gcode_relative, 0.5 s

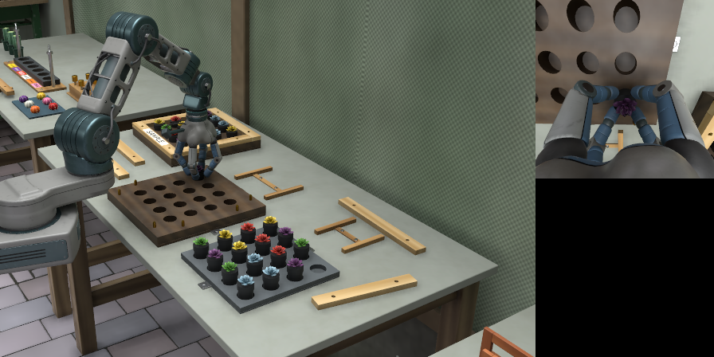R 538 282 50, 0 0 -100, 50 87 0, 33, tips 0 -26 157, 27 0 157, 0 26 157, -25 0 157. Base. Camera 87 -1547 894, 31 85 -42, 94 -34 1

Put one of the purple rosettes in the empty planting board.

G91 G1 X-0.2 Y0.3 Z-4.4 A0.0 B0.0 C0.0 S35.3
M100 (thumb) 0.0 -7.6 1.8
M100 (index) 12.2 2.0 4.0
M100 (middle) 0.0 10.2 4.0
M100 (ring) -12.0 2.0 4.3
